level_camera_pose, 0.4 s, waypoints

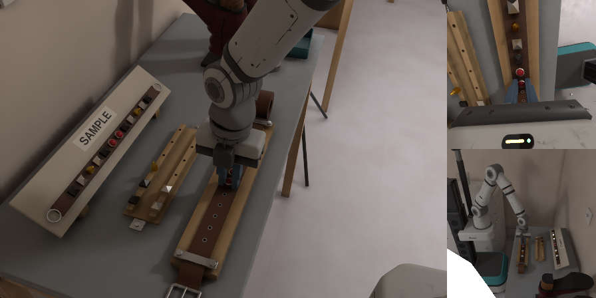R 15 550 486, 0 100 1, 94 1 -33, 15. Camera 586, 1 70 72, 100 -1 0
R504637372500600501594501467015

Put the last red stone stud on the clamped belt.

R504637371499600501594501467027
